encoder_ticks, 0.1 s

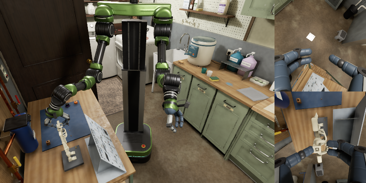R joints 13 36 71 -28 -79 -136, 691 -416 343, -1 1 -100, -51 86 2, 29, tips 0 -23 128, 12 23 130, -12 23 130. L joints 0 44 77 7 -61 140, 843 251 515, 44 29 -85, 82 -52 24, 40, tips 0 29 129, 12 -28 131, -12 -28 130. Torso joints 825. Base. Camera 1363 72 1069, -83 -2 -55, -4 100 2
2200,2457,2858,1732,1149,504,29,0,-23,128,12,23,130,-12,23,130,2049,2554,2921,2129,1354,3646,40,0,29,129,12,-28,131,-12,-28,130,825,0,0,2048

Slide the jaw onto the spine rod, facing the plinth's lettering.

2201,2456,2856,1732,1152,505,14,0,-17,126,12,17,128,-12,16,128,2049,2554,2921,2129,1354,3646,40,0,29,130,12,-28,131,-12,-28,131,825,0,0,2048
